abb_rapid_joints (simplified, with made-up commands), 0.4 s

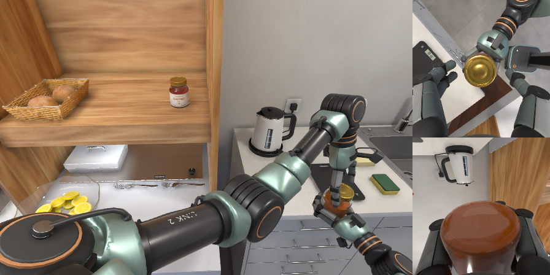R joints 40 -13 35 91 -53 162, 697 108 208, 45 89 1, -89 45 0, 0, tips 0 -9 134, 12 7 135, -12 8 135. L joints 62 -10 52 13 -109 17, 673 69 292, 3 -30 -95, -100 -6 -1, 89, tips 0 54 146, 12 -53 147, -12 -52 147. Torso joints 886. Camera 122 60 763, 59 55 -59, 68 -73 0
T_ROB_R: MoveAbsJ [40.0,-13.3,34.9,91.0,-53.2,161.7], v10, fine, tool0;
T_ROB_R: g_MoveTo 0.0;
T_ROB_R: Set_thumb [0.0,-9.3,133.6];
T_ROB_R: Set_index [11.5,7.4,134.8];
T_ROB_R: Set_middle [-11.5,7.9,134.9];
T_ROB_L: MoveAbsJ [62.2,-10.5,52.0,12.9,-109.4,16.9], v10, fine, tool0;
T_ROB_L: g_MoveTo 89.1;
T_ROB_L: Set_thumb [0.0,53.8,145.5];
T_ROB_L: Set_index [11.5,-52.7,146.9];
T_ROB_L: Set_middle [-11.5,-52.3,146.8];
Set_torso [885.6];

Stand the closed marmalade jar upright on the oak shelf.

T_ROB_R: MoveAbsJ [39.8,-13.4,35.7,90.1,-53.1,162.6], v10, fine, tool0;
T_ROB_R: Set_thumb [0.0,8.3,122.7];
T_ROB_R: Set_index [11.5,-1.6,131.6];
T_ROB_R: Set_middle [-11.5,-1.2,131.6];
T_ROB_L: MoveAbsJ [40.6,-3.5,80.0,34.5,-93.7,40.7], v300, fine, tool0;
T_ROB_L: g_MoveTo 89.2;
T_ROB_L: Set_thumb [0.0,54.2,145.4];
T_ROB_L: Set_index [11.5,-52.6,146.8];
T_ROB_L: Set_middle [-11.5,-52.7,146.8];
